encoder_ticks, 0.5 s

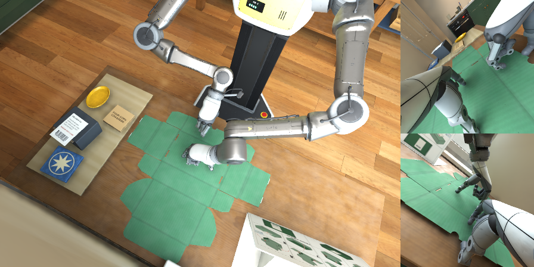R joints 41 31 -88 117 -5 -90 100, 493 -27 7, 14 0 -99, 99 1 14, 28, tips 15 19 122, 17 79 124, 7 47 80, -11 44 71. L joints 65 34 -83 87 87 -35 -27, 637 2 15, 5 -1 -100, -10 100 -1, 72, tips 9 10 133, 16 -109 135, 6 -47 80, -11 -44 71. Torso joints 753. Base. Camera 1016 106 989, -45 -13 -88, -44 89 9
2512,2401,1042,3375,1993,1021,3181,28,15,19,122,17,79,124,7,47,80,-11,44,71,2785,2436,1098,3033,3037,1648,1742,72,9,10,133,16,-109,135,6,-47,80,-11,-44,71,753,0,0,2048

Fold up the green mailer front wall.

2525,2404,1042,3374,2004,1022,3183,16,16,26,122,17,79,124,7,47,80,-11,44,71,2775,2433,1094,3029,3039,1651,1735,56,11,-2,135,17,-98,138,6,-47,80,-11,-44,71,752,0,0,2048
